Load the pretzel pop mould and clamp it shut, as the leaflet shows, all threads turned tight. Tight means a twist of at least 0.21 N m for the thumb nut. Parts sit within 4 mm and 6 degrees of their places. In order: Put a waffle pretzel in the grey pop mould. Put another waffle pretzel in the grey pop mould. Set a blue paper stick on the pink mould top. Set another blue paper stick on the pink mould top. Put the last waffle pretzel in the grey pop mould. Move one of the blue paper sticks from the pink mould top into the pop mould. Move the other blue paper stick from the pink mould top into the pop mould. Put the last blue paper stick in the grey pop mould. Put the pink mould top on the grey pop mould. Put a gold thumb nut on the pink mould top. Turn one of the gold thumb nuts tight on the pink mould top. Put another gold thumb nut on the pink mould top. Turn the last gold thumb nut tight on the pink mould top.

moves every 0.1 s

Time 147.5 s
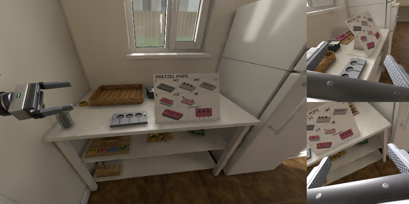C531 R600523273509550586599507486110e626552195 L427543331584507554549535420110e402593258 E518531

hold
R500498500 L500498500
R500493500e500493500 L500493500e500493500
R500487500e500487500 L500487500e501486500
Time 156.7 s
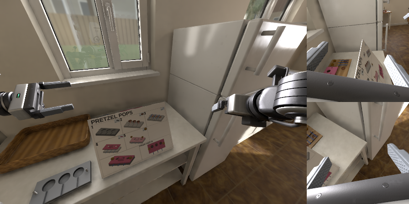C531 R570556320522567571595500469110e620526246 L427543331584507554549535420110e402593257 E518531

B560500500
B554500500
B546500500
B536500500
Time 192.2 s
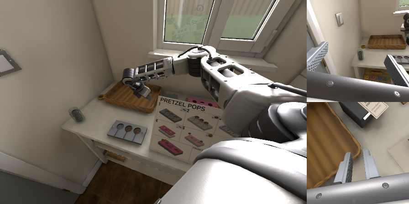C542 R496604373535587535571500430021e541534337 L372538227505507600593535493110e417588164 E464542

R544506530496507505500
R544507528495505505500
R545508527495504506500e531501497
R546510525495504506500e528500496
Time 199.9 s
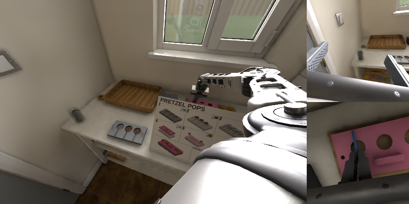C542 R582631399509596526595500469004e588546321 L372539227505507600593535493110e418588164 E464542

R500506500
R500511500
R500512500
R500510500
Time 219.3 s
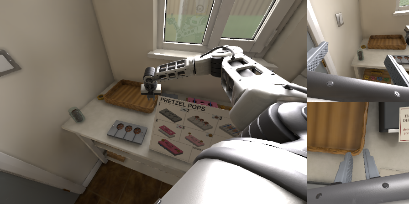C542 R500610378500594533600501499021e561534335 L372538227505507600593535493110e417588164 E464542

R551496519504505499500
R551497518505506499500
R552499516505506499500
R552502514505506500500
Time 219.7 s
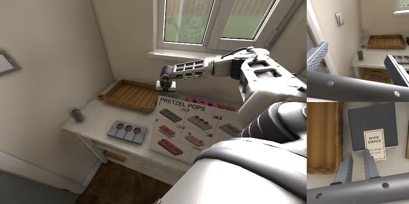C542 R522609385503592539600500491021e576534330 L372538227505507600593535493110e417588164 E464542

R552503513505506500500
R553505512505506499500
R553506511505506499500e524500484
R553508509505506499500e522499484
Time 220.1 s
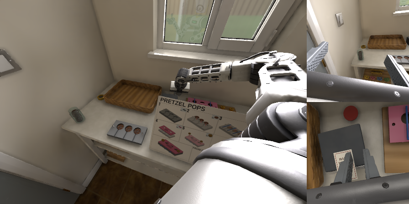C542 R545612390508589545598501482021e589535322 L372538227505507600593535493110e417588164 E464542

R553510507505506499500
R553512506505506498500
R552514504505506498500
R547515502504505499500
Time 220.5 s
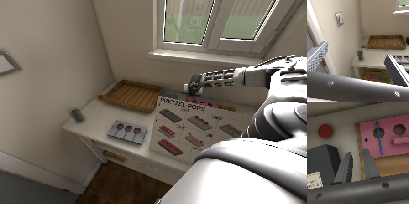C542 R567618392514585551596500474021e597535315 L372539227505507600593535493110e417588164 E464542

R542514501504505499500
R532512501503504499500
R522510500502503499500
R512506500
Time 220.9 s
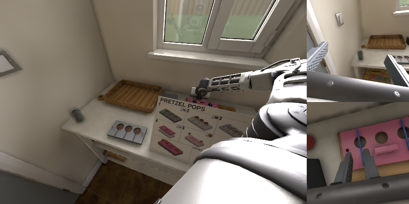C542 R579622393518583553595500469021e600536312 L372539227505507600593535493110e417588164 E464542

hold
hold
hold
R500510501
R501519503
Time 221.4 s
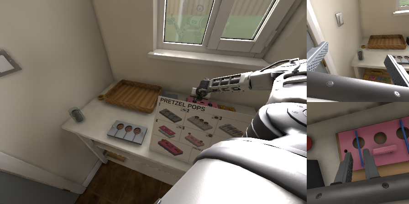C542 R580624393518583553595500469021e599536313 L372539227505507600593535493110e417588164 E464542

R501522503
R501520502
R501517501
R500514501
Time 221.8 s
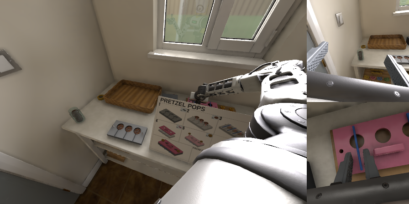C542 R580633394518583553595500469021e595539317 L372539227505507600593535493110e417588164 E464542

R500511500
R500508500
R500504500
hold
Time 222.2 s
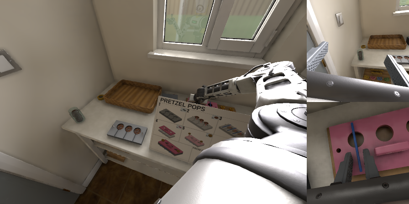C542 R580636394518583553595500469021e593540318 L372539227505507600593535493110e417588164 E464542

hold
R500500500500500500485
hold
hold
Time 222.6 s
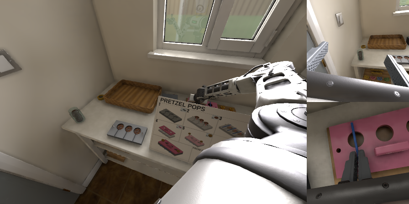C542 R580636394518583553595500469004e593540318 L372539227505507600593535493110e417588164 E464542

hold
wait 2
R500491500
R499481501
R496469504
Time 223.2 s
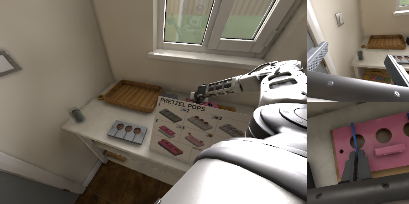C542 R580631394518583553595500469004e595539317 L372539227505507600593535493110e417588164 E464542

R492462509
R482463518
R471471526499500500500e484495516
R462481530498500500500e471497525
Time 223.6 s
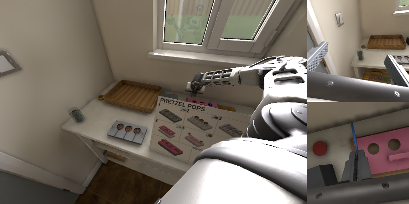C542 R571617403517583552595500469004e594536318 L372539227505507600593535493110e417588164 E464542

R456488529498500501500e465500527
R453494524498500501500e463502524
R451496521498500501500e459501523
R449498518498500500500
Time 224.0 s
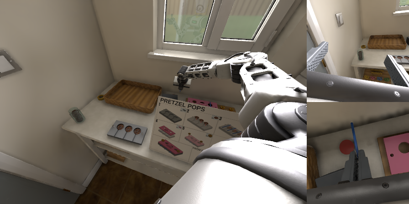C542 R550614413516585549595500469004e578537329 L372539227505507600593535493110e418588164 E464542

R448498515498499501500
R447498511498499501500
R447498508498500501500
R446499504497500501500
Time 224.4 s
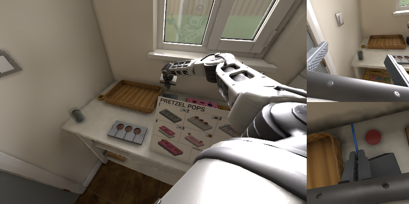C542 R527614417515587546595500469004e559539335 L372539227505507600593535493110e418588164 E464542

R447498502497499501500
R446497499
R446498495499499500500
R447497492498499500500
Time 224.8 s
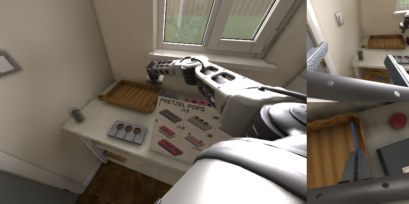C542 R504613416514589544596500471004e539542336 L372539227505507600593535493110e418588164 E464542

R448497490
R448496486499499501500
R449496483
R451496480
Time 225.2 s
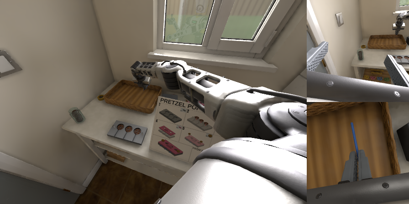C542 R482611409512590542596500472004e520544332 L372539227505507600593535493110e418588164 E464542

R452497476
R454497472501500499500
R457497469
R460498465501499500500
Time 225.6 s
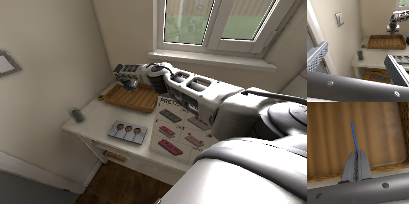C542 R463610397513589543596500472004e508544326 L372539227505507600593535493110e418588164 E464542

R464499461502499500500
R470500458
R474502454502500499500
R480503452502500499500e497488499
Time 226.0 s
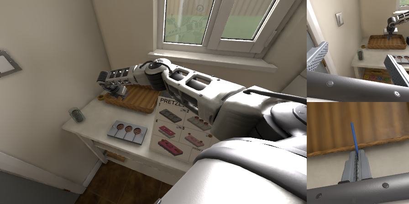C542 R450610378513587547596500473004e507541325 L372539227505507600593535493110e418588164 E464542

R486506449503500499500e499490500
R494507449e502494502
R500510448502500499500e502495501
R506510450502500499500
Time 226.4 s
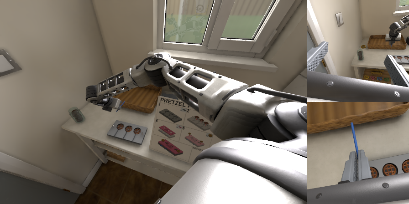C542 R448613356514585550596500473004e506537326 L372538227505507600593535493110e417588164 E464542

R511514449502500499500
R517515452502500499500
R522517454502500499500
R526518457
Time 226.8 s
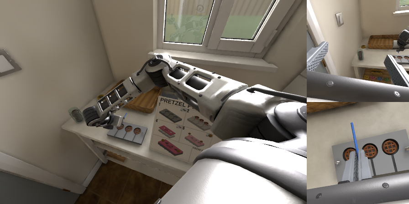C542 R456620335515583553596500473004e507537326 L372539227505507600593535493110e417588164 E464542

R528519459501500500500
R528519464
R527518470
R523515478500500499500e508519501
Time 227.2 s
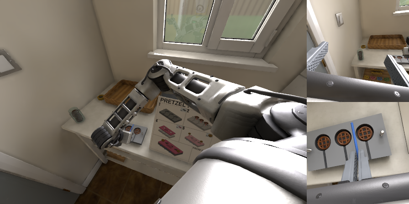C542 R468627321514583554596500474004e509542327 L372539227505507600593535493110e417588164 E464542

R517512485
R509507493
hold
hold
hold
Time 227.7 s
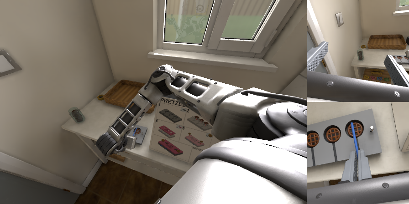C542 R472630318515583554596500474004e511547327 L372539227505507600593535493110e418588164 E464542

R500507500
R500514500
R500516500
R500514500e502514497
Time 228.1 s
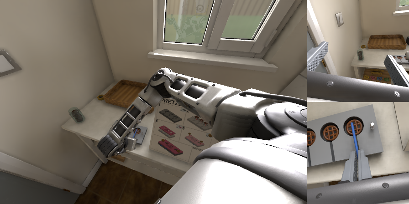C542 R472634318515583554596500474004e511550326 L372539227505507600593535493110e418588164 E464542

R500511500e505515498
R500508501e505512499
R500504500
hold
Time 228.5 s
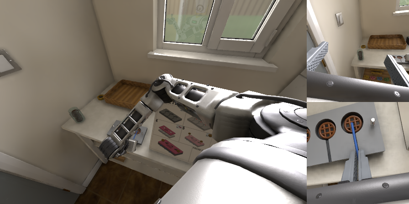C542 R472638318515583554596500474004e512554325 L372539227505507600593535493110e417588164 E464542

hold
R500500500500500500517
hold
hold
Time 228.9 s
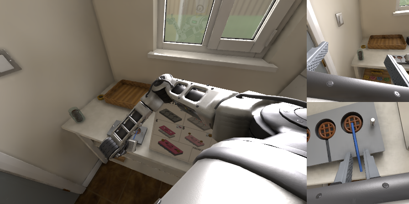C542 R472638318515583554596500474021e512554325 L372538227505507600593535493110e417588164 E464542

hold
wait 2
R500491500
R500481502
R502470510
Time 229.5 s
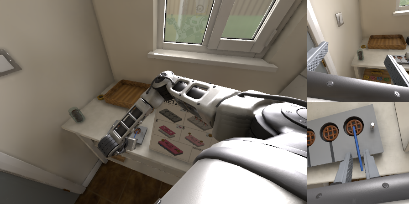C542 R472633319515583554596500474021e513552327 L372538227505507600593535493110e417588164 E464542

R504465521
R506465533
R507469542
R508474548499501500500
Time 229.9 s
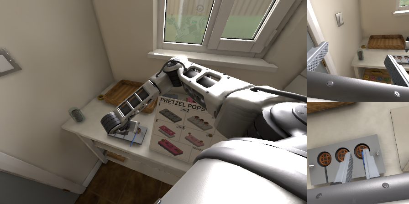C542 R474618334515583554596500474021e522541333 L372538227505507600593535493110e417588164 E464542

R509478550
R512482551499501501500e528483507
R514484551e525485505
R518487550499501500500e526488504
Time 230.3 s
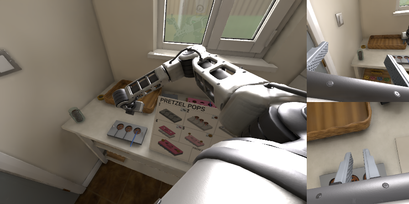C542 R479611356515584552596500472021e534534336 L372539227505507600593535493110e417588164 E464542

R521489549e526493503
R526491547499501501500e529493501
R531494544
R538497539499500500500
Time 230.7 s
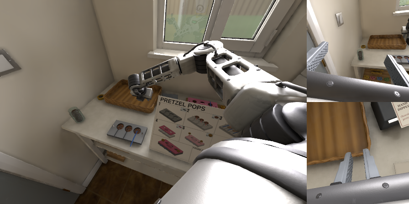C542 R491607376515585550596500471021e546531337 L372538227505507600593535493110e417588164 E464542

R543499534499500500500
R547502527
R550504522500501500500e536499493
R552505516e539499490
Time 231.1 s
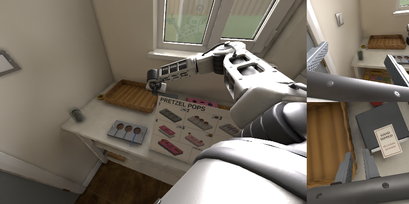C542 R512608387515586549596500470021e562531335 L372538227505507600593535493110e417588164 E464542

R553505512500501501500e538500488
R554507507
R554507505
R555508502499500500500
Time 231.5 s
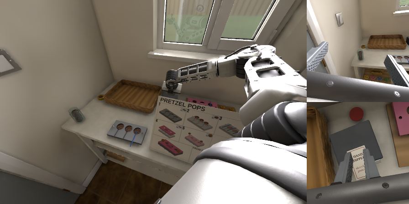C542 R535611390515586549595501470021e579532328 L372538227505507600593535493110e417588164 E464542

R555508500
R555507498500501500500
R555507497
R555507496
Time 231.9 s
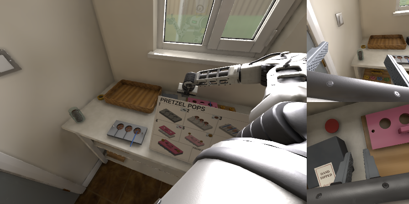C542 R559614389515586549595501469021e594534318 L372538227505507600593535493110e417588164 E464542

R555507495
R555507495
R554508494500500499500
R554508493
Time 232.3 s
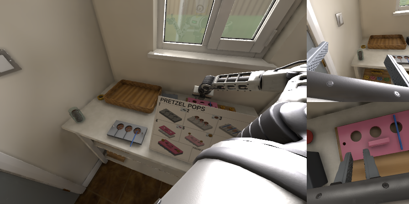C542 R582618387515586549595500469021e604535307 L372538227505507600593535493110e417588164 E464542

R553508492
R551508492501500500500e512503479
R546508493e510503483
R535508495
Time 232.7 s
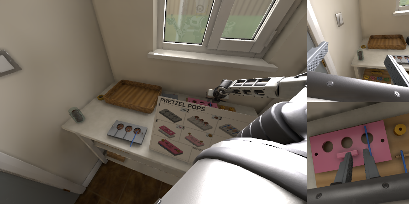C542 R603621384515586549595500469021e610536298 L372538227505507600593535493110e417588164 E464542

R525507496
R512503498
R504501499
hold
hold
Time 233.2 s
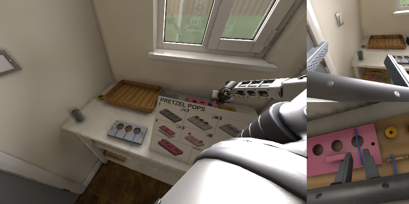C542 R608622383515586549595500469021e611536297 L372538227505507600593535493110e417588164 E464542

R500510501
R501519503e491497518
R501522503e488498521
R500520502e489501519
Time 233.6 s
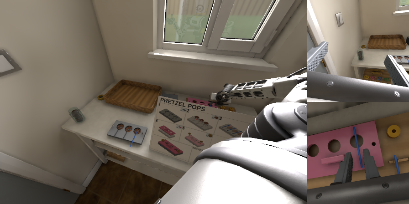C542 R608629384516586549595500469021e607535303 L372539227505507600593535493110e417588164 E464542

R500517501e490502515
R500514501
R500511501
R500508500
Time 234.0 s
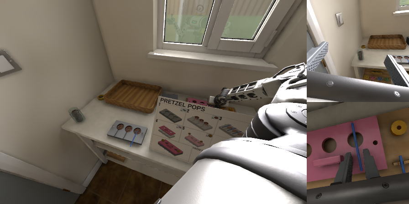C542 R608635385515586549595500469021e603536308 L372539227505507600593535493110e418588164 E464542

R500504500
hold
hold
hold
R500500500500500500485
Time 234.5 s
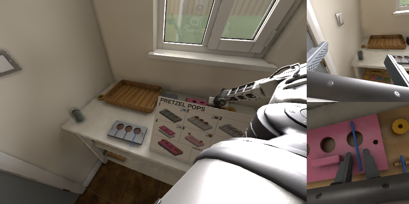C542 R608637385516586549595500469021e603536309 L372539227505507600593535493110e418588164 E464542

hold
hold
hold
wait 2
R500491500
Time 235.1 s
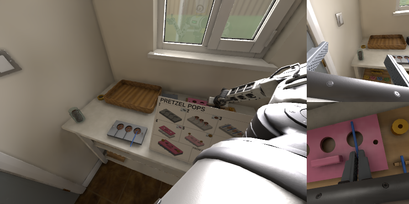C542 R608637385516586549595500469004e603536309 L372539227505507600593535493110e418588164 E464542

R498482500
R488475504
R475473509
R462476513499501500500
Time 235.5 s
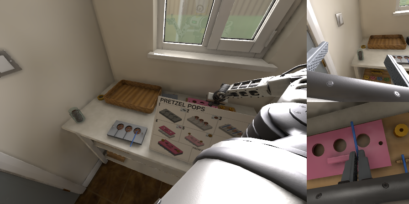C542 R603627387515586549595500469005e606535304 L372539227505507600593535493110e417588164 E464542

R455482513
R450485513
R450487512499501500500
R449489510
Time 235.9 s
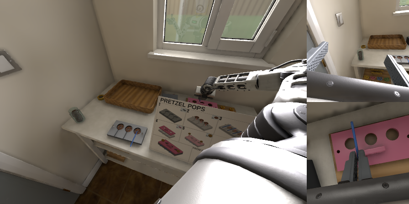C542 R583620392516586548595500468005e602535310 L372539227505507600593535493110e418588164 E464542

R448490508499501500500
R448490506499501501500
R448490504499501501500
R448490502
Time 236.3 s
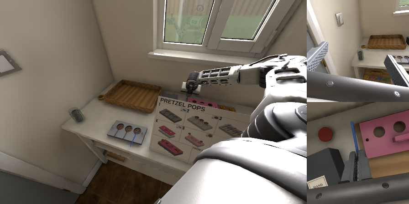C542 R560615394516587546594500466005e593535319 L372539227505507600593535493110e418588164 E464542

R447491501499501500500
R447492499
R448492496499500501500
R448493493499500501500
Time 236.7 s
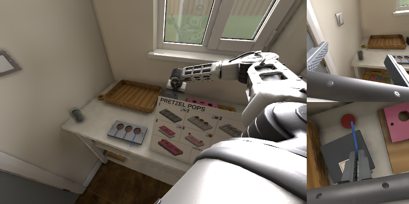C542 R538612393516588545594500466005e581536327 L372539227505507600593535493110e418588164 E464542

R448494490
R448494488499500500500
R450495485
R451496482
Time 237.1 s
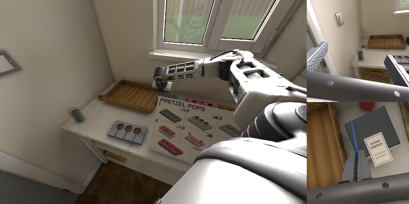C542 R515609388516588544594500466005e567536333 L372539227505507600593535493110e418588164 E464542

R452498479500499500500e466498509
R452499476
R454500473501499500500
R457503470501498500500
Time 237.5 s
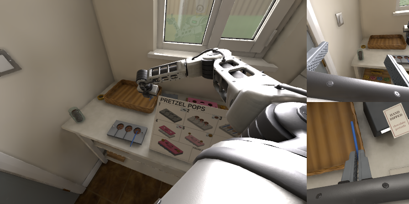C542 R495608378516588545594500467005e552536336 L372538227505507600593535493110e417588164 E464542

R459505468501498500500
R461507465501498499500
R463508463501498499500
R466510461501498500500e465507496
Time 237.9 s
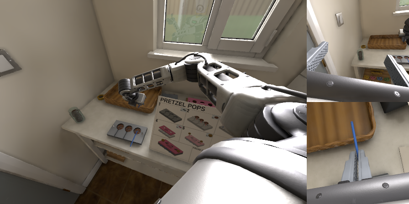C542 R478611363515587547595500469005e538540336 L372538227505507600593535493110e417588164 E464542

R469513459501498500500e466509494
R472515457e467512492
R475517457501499500500e470513491
R478519456501498500500e471514489
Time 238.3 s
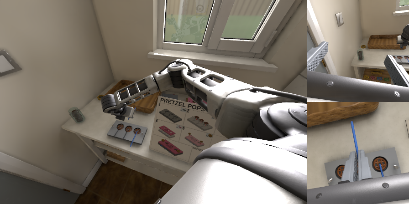C542 R466617345515586549596500471005e524544333 L372539227505507600593535493110e417588164 E464542

R481521456
R484521459500499500500
R487521464
R491518472
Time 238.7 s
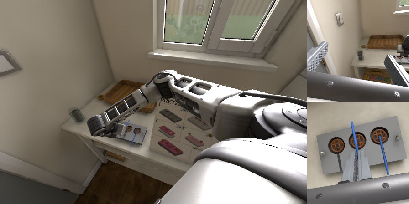C542 R459626327514586549596500473005e513552326 L372539227505507600593535493110e417588164 E464542

R495514480
R498508490
hold
hold
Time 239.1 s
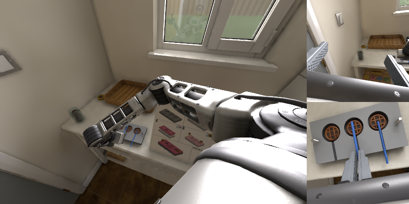C542 R458630322514586549596500473005e510555324 L372539227505507600593535493110e417588164 E464542

hold
R500507500500499500500
R500514500
R500516500
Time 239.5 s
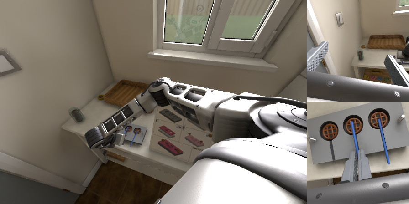C542 R458634322513586549597500474005e510556323 L372539227505507600593535493110e417588164 E464542

R500513501500499500500
R500510501
R500507500
R500504499
